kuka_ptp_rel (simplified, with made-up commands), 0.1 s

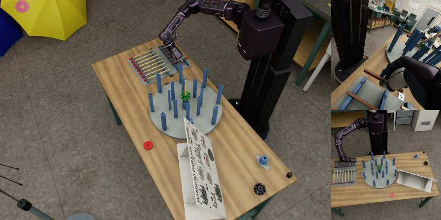R joints 82 54 -111 80 131 -75 -87, 401 -246 68, -30 -8 -95, -23 97 -1, 3, tips 13 31 104, 20 46 105, 5 46 105, -8 34 52, -18 34 46. Torso joints 661. Base. Camera 798 999 1310, -12 -58 -81, -96 28 -6

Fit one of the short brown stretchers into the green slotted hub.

PTP_REL {A1 1.89, A2 -0.54, A3 1.17, A4 2.21, A5 -0.34, A6 -0.33, A7 2.77}
GRIP(0.0)
